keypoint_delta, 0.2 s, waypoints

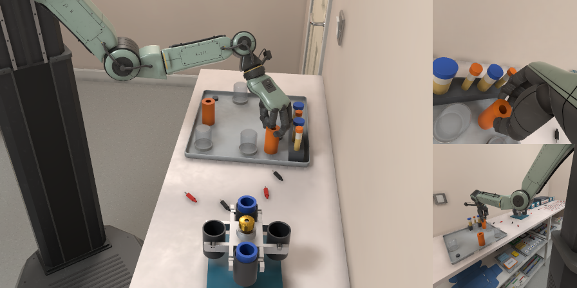R 172 789 1183, 0 100 0, 66 0 -75, 32, tips 19 31 148, 32 82 150, 7 81 149, -13 49 76. Base. Camera 883, 0 58 81, 100 0 0

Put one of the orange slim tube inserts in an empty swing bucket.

R499482498510500488491500510t505535488i497480494m500482494r500500498 B500500500
